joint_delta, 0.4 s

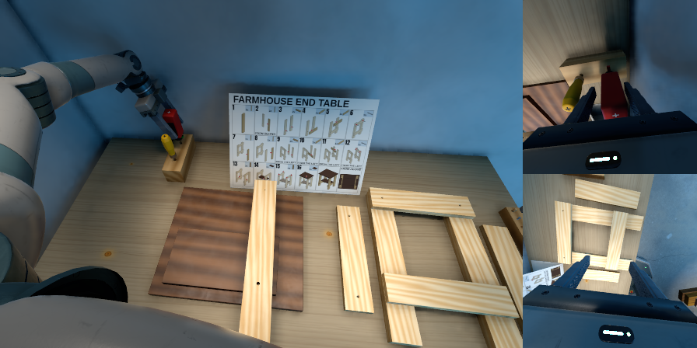R joints 62 69 -51 124 -91 106 129, 470 -399 371, 0 0 -100, -98 -21 0, 94. L joints 74 54 -95 50 113 -66 -87, 684 545 157, 11 -29 -95, 97 25 3, 68. Torso joints 806. Base. Head 19 53. Camera 126 24 803, 57 19 -80, 32 -95 0

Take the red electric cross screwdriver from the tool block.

L498498501496500500498460 B500500500
